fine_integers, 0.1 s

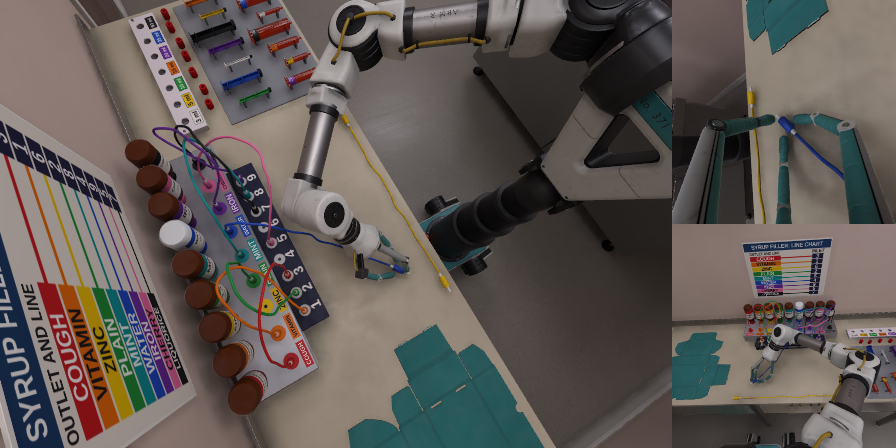R 399 -7 23, -46 54 -71, 46 -54 -71, 32, tips 0 -22 199, 19 11 200, -20 11 199. Base. Camera 624 -16 784, -18 -20 -96, -88 48 7
39888,-735,2260,-22386,-8211,3395,3182,0,-2221,19938,1904,1113,19954,-1980,1105,19930,0,0,0

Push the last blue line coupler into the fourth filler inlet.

39747,-627,1169,-22381,-8078,3351,2897,0,-2021,19938,1704,913,19954,-1780,1005,19930,-18,15,-5
